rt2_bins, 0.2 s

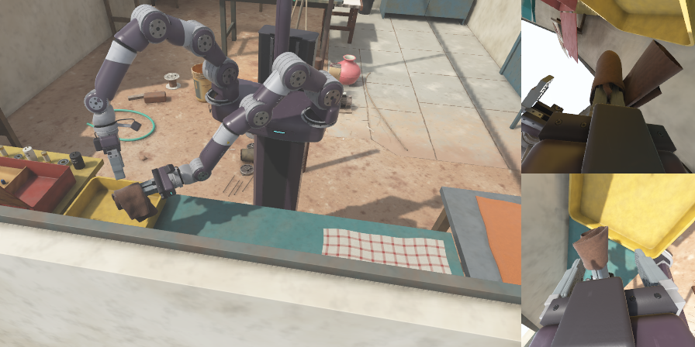R 489 -364 279, 24 23 -94, -69 -64 -34, 94. L 515 -303 218, 67 -73 -13, 69 68 -24, 9. Base. Camera 1115 322 1032, -70 -23 -68, -34 94 3

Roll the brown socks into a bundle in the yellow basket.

0 149 143 116 128 128 128 1 128 128 129 128 128 128 240 128 128 128
